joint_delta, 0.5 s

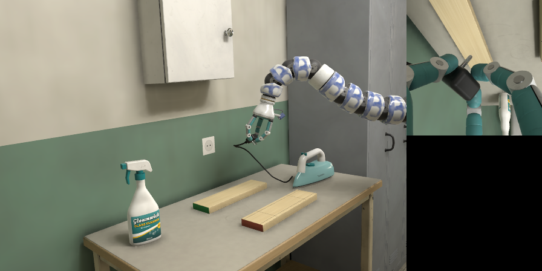R joints 27 26 -36 12 -12 -38 -95, 829 145 253, 21 24 -95, -66 75 4, 23, tips 0 -28 145, 4 2 145, -23 13 145. Torso joints 512. Camera -59 1285 517, 71 -68 -16, -70 -72 -6

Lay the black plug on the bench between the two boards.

R398511536458572556452485t500512495i496499498m513485492
